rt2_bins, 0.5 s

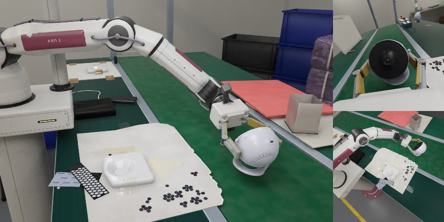R 499 660 97, 96 6 -26, 5 -100 -4, 114. Camera 1058 231 481, -88 28 -39, 30 95 1

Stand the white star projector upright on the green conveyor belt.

0 129 129 107 147 118 127 81
